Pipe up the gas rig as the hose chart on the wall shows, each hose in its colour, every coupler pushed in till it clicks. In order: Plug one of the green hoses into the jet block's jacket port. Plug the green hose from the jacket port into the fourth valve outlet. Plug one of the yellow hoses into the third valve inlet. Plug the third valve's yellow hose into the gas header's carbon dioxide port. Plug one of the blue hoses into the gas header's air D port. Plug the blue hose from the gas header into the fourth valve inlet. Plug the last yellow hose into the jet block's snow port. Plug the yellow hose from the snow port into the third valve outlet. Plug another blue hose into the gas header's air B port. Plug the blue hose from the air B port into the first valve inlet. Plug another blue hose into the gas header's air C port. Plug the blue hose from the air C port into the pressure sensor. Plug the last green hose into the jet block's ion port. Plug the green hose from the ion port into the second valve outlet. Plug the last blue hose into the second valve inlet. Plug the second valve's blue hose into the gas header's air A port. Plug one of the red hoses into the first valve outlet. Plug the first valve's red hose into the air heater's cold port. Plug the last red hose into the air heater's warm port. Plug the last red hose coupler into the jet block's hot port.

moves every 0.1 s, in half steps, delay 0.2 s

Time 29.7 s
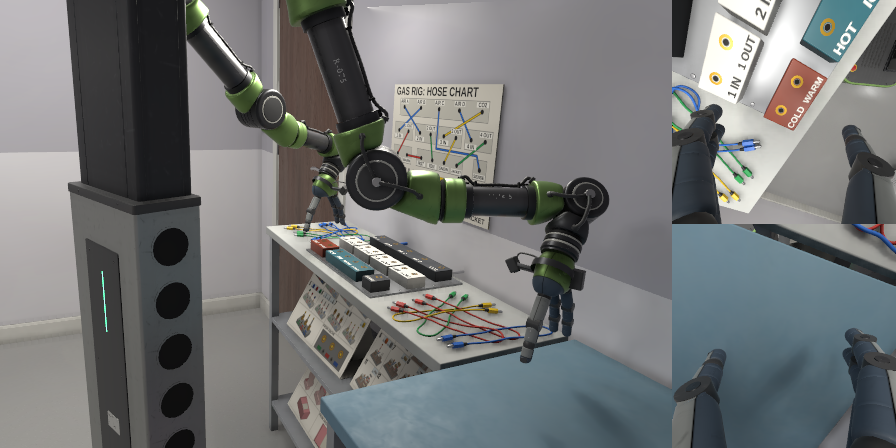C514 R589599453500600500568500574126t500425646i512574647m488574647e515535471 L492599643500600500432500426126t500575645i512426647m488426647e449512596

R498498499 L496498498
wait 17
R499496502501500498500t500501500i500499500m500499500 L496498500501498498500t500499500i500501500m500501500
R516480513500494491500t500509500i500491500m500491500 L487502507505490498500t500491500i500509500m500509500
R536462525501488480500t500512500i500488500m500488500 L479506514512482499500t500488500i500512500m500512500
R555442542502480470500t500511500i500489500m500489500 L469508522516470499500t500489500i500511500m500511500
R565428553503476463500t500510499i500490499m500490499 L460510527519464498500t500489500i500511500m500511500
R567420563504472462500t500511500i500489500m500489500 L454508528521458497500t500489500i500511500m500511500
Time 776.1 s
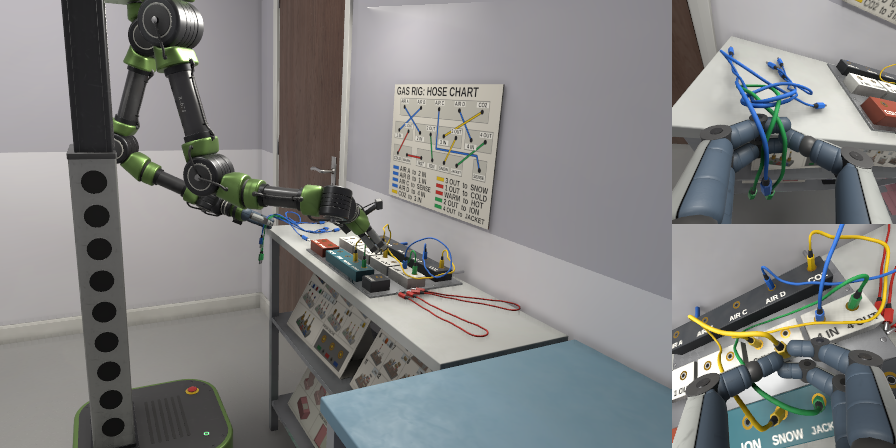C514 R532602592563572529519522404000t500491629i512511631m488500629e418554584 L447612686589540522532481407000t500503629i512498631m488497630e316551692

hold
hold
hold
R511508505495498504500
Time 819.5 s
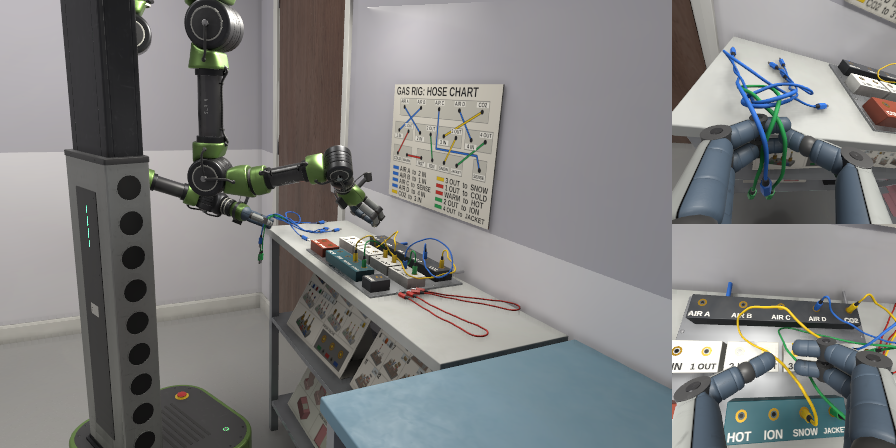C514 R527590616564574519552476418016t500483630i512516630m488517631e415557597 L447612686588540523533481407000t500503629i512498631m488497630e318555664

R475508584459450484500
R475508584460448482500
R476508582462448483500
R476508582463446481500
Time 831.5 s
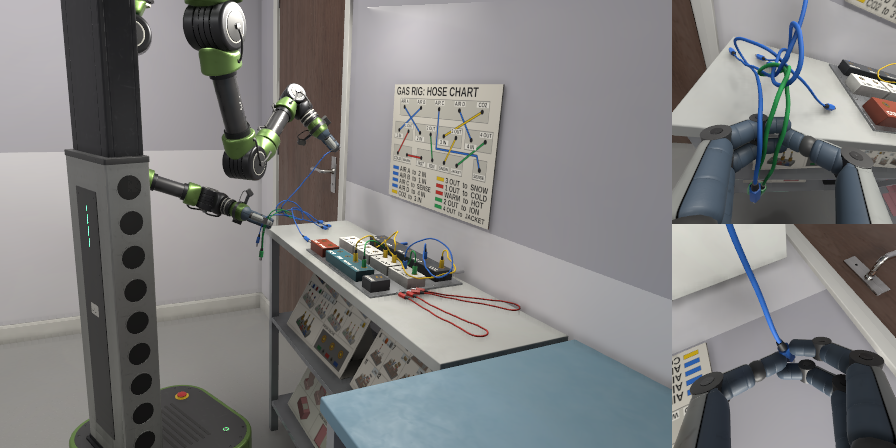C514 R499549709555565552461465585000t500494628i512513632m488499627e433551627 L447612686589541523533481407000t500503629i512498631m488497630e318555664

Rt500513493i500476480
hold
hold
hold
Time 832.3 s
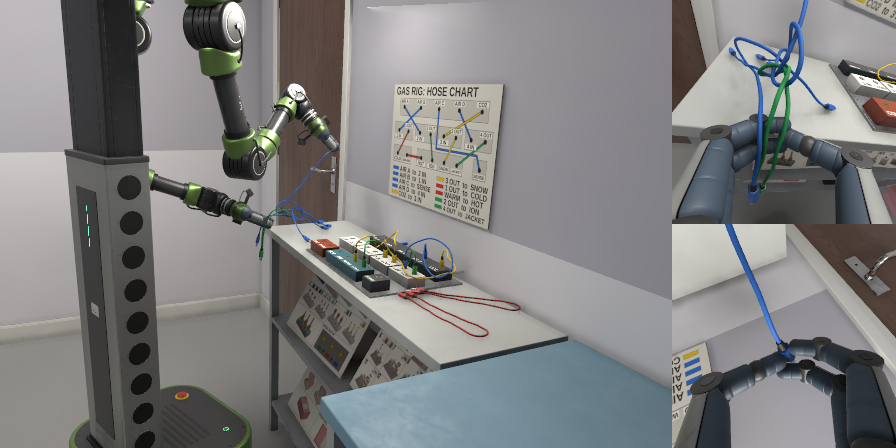C514 R499549709555565552461465585000t500494629i512513632m488499628e433551627 L447612686589540523533481407000t500503629i512498631m488497630e318555664

hold
hold
Rt500512494i500476479m500493494
hold
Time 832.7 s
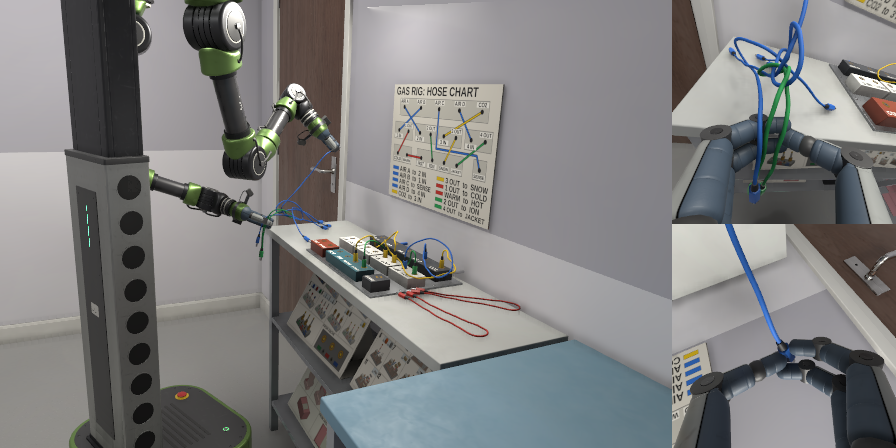C514 R499549709555565552461465585000t500494629i512513632m488499628e433551627 L447612686589540523533481407000t500503629i512498631m488497630e318555664

hold
hold
hold
hold
hold
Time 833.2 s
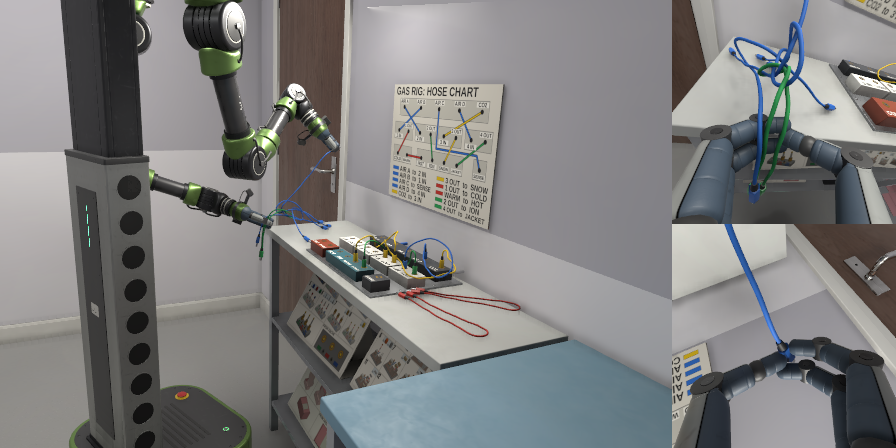C514 R499549709555565552461465585000t500494629i512513632m488499628e433551627 L447612686589540523533481407000t500503629i512498631m488497630e318555664

R497464496505498496500
R496432495510494489500
R496402495512494486500t500512495i500475478
R496394494513494484500
R496392494514496482500
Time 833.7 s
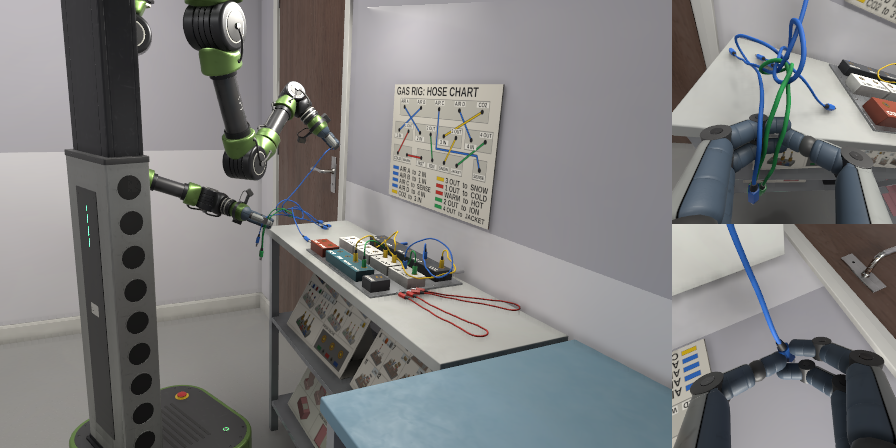C514 R499544709556563554459464584000t500494629i512513632m488499628e433551628 L447612686589541523533481407000t500503629i512498631m488497630e318555664

R496394495512496481500
R496394495512498481500
R496398495509500482500
R496426495506500488500
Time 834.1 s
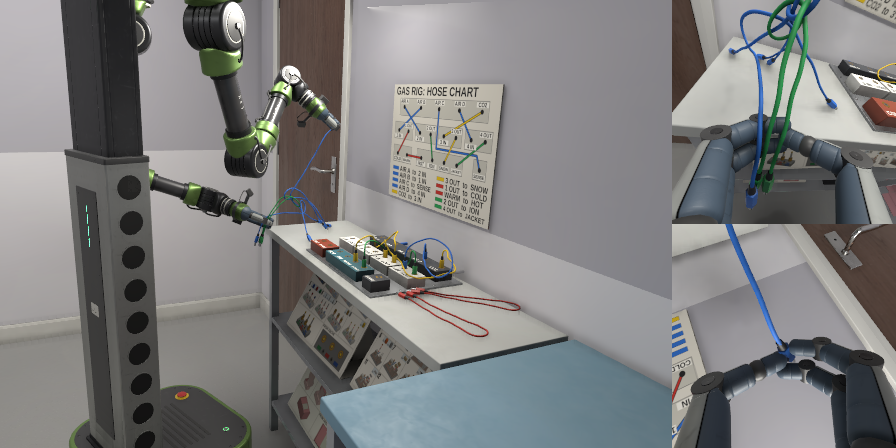C514 R499525709560552561452462580000t500494629i512513632m488499628e434549632 L447612686589540523533481407000t500503629i512498631m488497630e318555664

hold
hold
hold
Rt500511495i500475477
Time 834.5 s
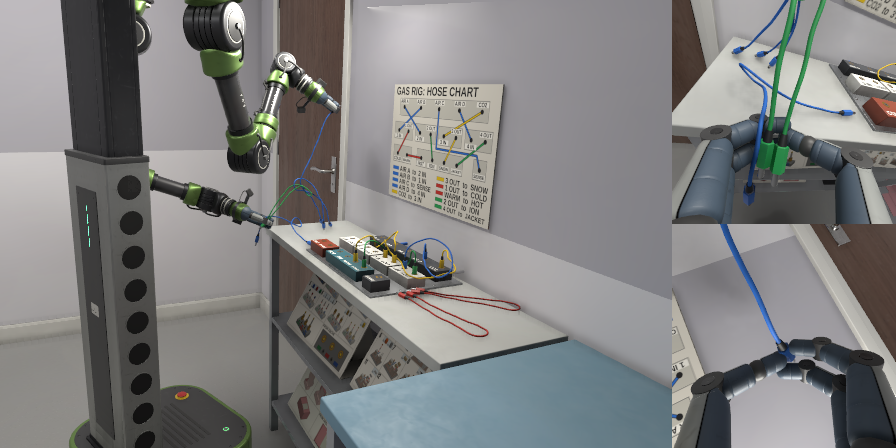C514 R499514709563546562450463578000t500494629i512513632m488499628e435548636 L447612686589540523533481407000t500503629i512498631m488497630e318555664

R499498497
hold
hold
hold
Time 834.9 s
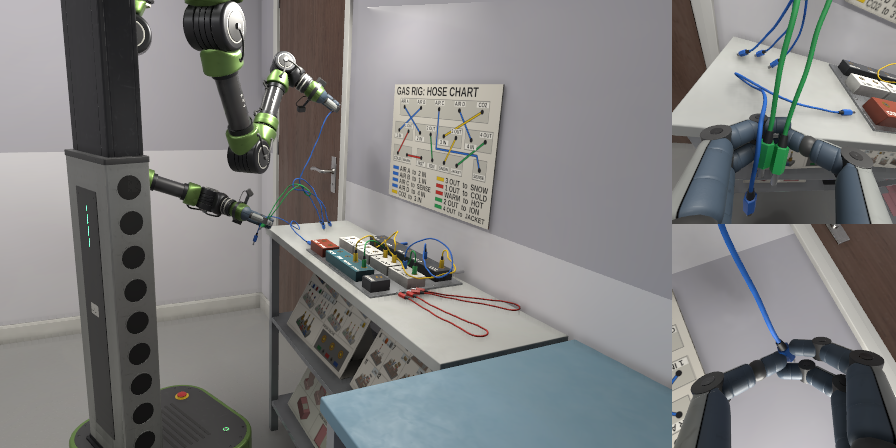C514 R499513708564545562450463578000t500494629i512513632m488499628e435548636 L447612686589540523533481407000t500503629i512498631m488497630e318555664

hold
hold
hold
Ri500475476
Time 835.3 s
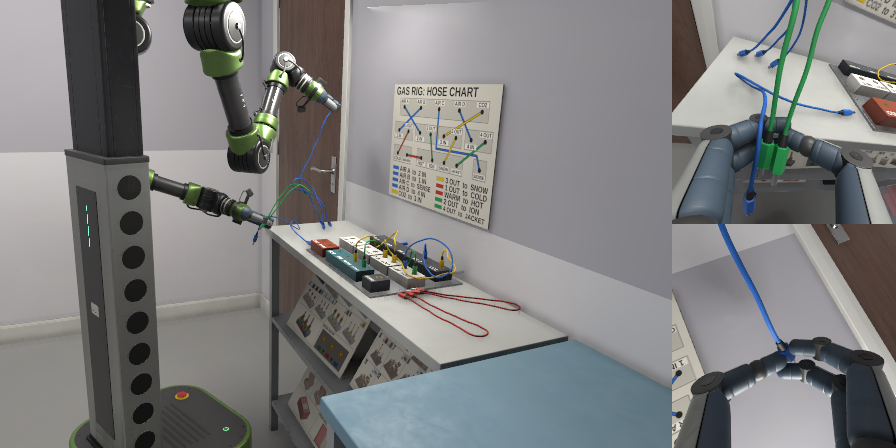C514 R499513709564545562450463578000t500494629i512513632m488499628e435548636 L447612686589540523533481407000t500503629i512498631m488497630e318555664

hold
hold
hold
hold
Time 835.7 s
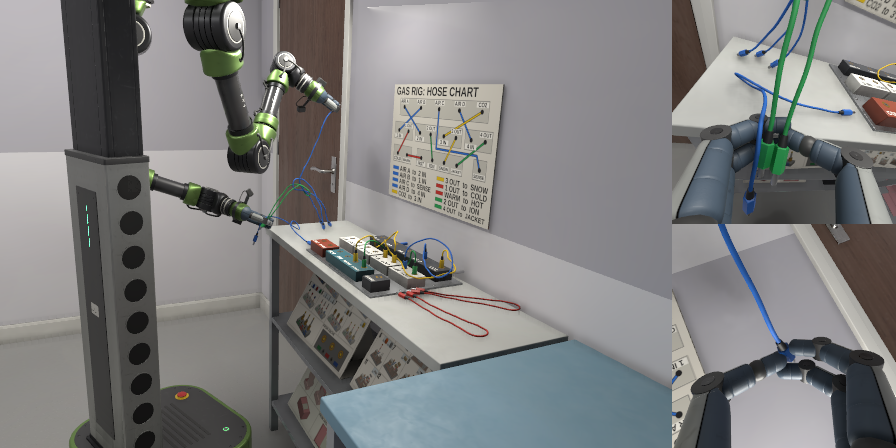C514 R499513708564545562450463578000t500494629i512513632m488499628e435548636 L447612686589540523533481407000t500503629i512498631m488497630e318555664

hold
Rt500510496i500475475
hold
hold
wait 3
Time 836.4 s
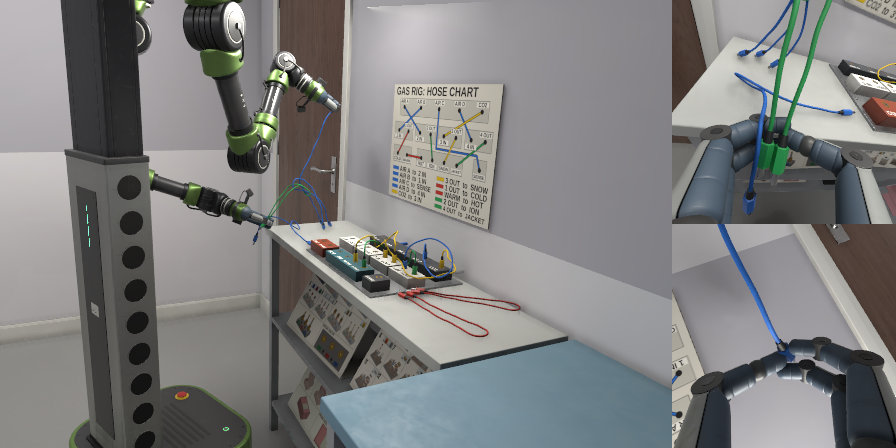C514 R499513708564545562450463578000t500494629i512513632m488499628e435548636 L447612686589540523533481407000t500503629i512498631m488497630e318555664

hold
hold
hold
hold
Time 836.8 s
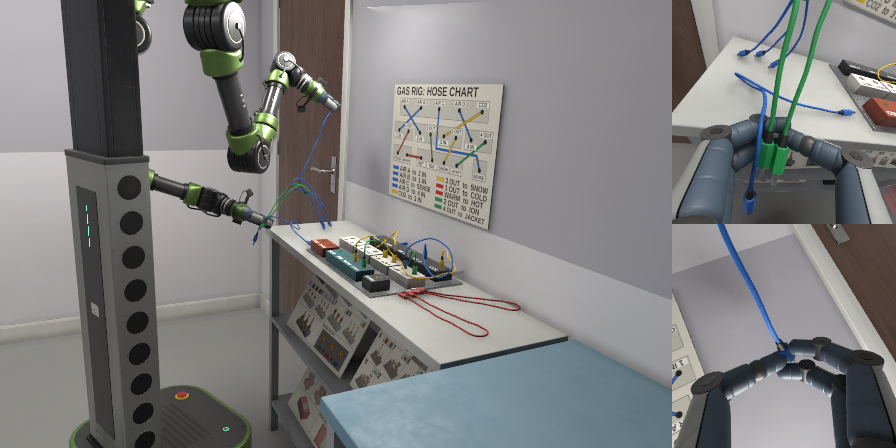C514 R499513708564545562450463578000t500494629i512513632m488499628e435548636 L447612686589540523533481407000t500503629i512498631m488497630e318555664

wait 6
R499496497
R505490498
R513482500501500498500
R521474502
R528468503
R532464503
R534462504501500498500
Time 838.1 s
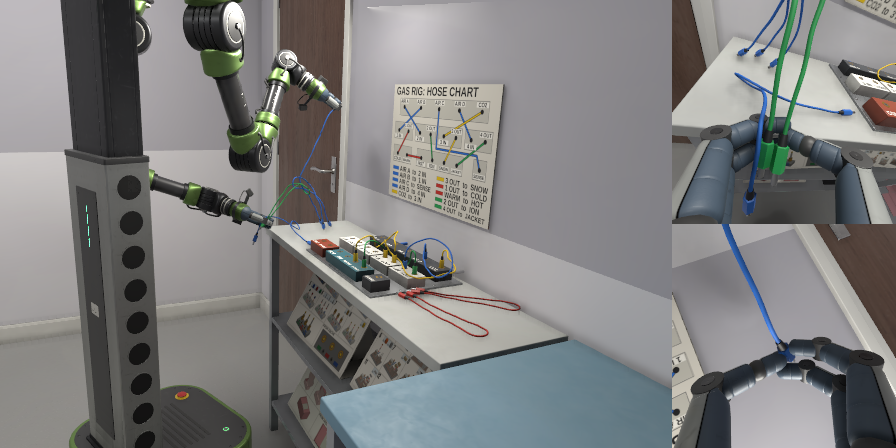C514 R500511709564545563450463578000t500494629i512513632m488499628e436547637 L447612686589540523533481407000t500503629i512498631m488497630e318555664

R534462504
R531462505
R526466502
R520474501
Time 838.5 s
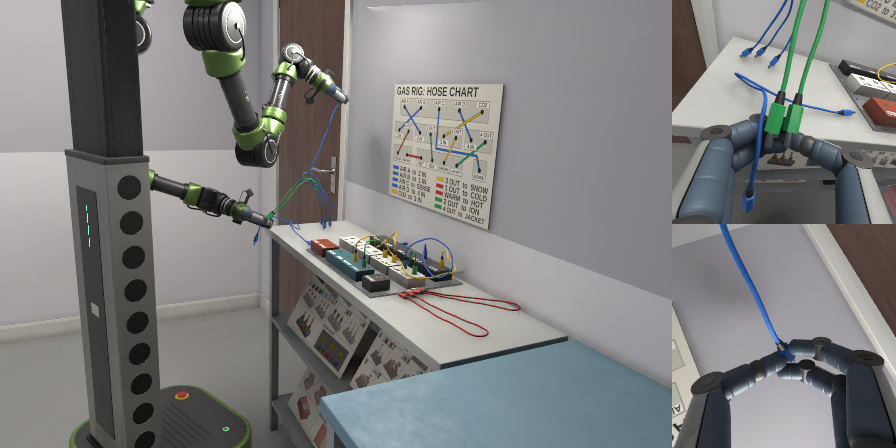C514 R507505710564544563449463578000t500494629i512513632m488499628e441543643 L447612686589540523533481407000t500503629i512498631m488497630e318555664

R512484499
hold
R501494498
R499496497
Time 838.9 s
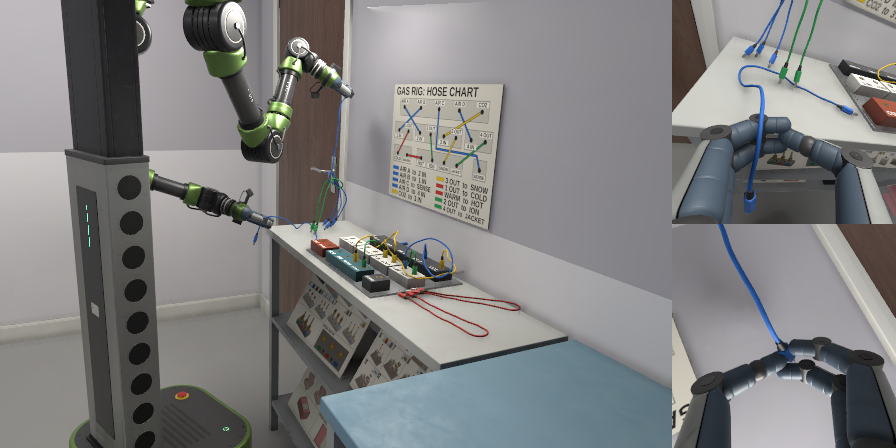C514 R510501711564544563449463578000t500494629i512513632m488499628e444541645 L447612686589540523533481407000t500503629i512498631m488497630e318555664

hold
hold
hold
hold
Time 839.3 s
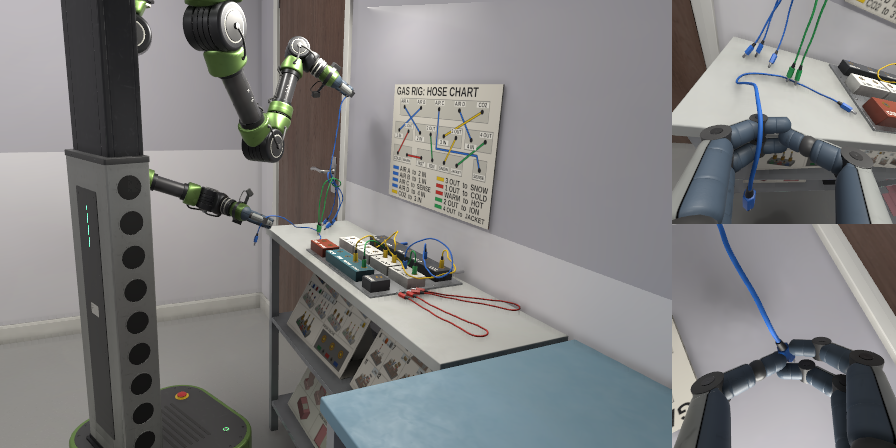C514 R510501711564544563449463578000t500494629i512513632m488499628e444540645 L447612686589540523533481407000t500503629i512498631m488497630e318555664

hold
hold
hold
hold
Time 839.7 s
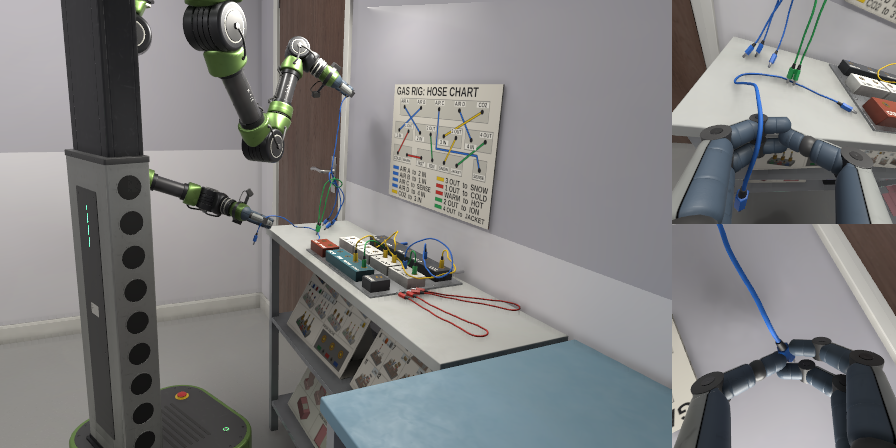C514 R510501711564544563449463578000t500494629i512513632m488499628e444540645 L447612686589540523533481407000t500503629i512498631m488497630e318555664

hold
hold
hold
hold
